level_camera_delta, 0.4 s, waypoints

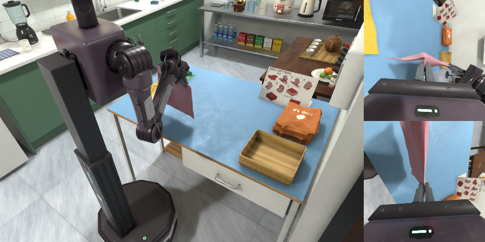R -23 655 1107, 30 90 31, 63 -43 64, 4. L -189 636 1269, 75 64 -14, 50 -70 -50, 3. Base. Camera 1739, -4 63 77, 100 6 0

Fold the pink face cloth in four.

R499500501500500500496 L499500501500500500497 B419596525
